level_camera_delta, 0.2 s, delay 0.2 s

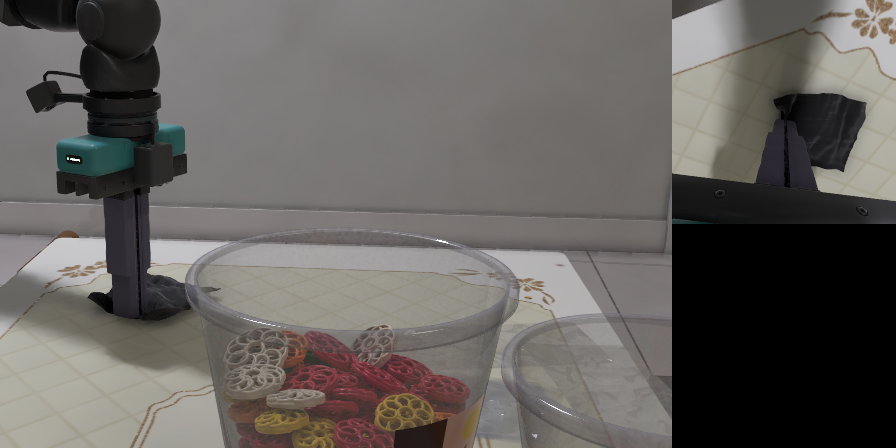R -192 322 868, 0 100 0, 48 0 88, 2. Camera 736, 1 27 96, 100 -2 0

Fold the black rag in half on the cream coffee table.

R500500502500500500498
